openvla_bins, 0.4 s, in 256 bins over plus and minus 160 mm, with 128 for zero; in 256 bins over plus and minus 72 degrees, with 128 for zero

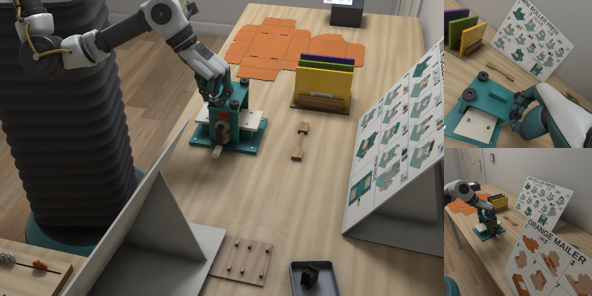R -20 -117 1111, 1 79 61, 92 23 -31, 14, tips 13 32 124, 24 60 125, 6 62 125, -10 41 57, -22 41 51. Base. Camera 720, -1 -79 -61

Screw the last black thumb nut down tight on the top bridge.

129 128 128 128 133 131 1 128 128 128 128 128 128 128 128 128 127 129 127 128 128 128 128 128 128
